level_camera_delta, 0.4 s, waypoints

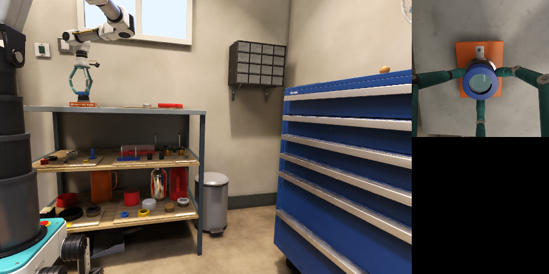R -738 -86 1269, 0 100 0, -19 0 -98, 54, tips 0 -33 198, 29 17 199, -29 17 199. Base. Camera 849, 0 13 99, 100 -3 0

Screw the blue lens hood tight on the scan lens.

R500500499500616500485t500520495i475484493m524484493
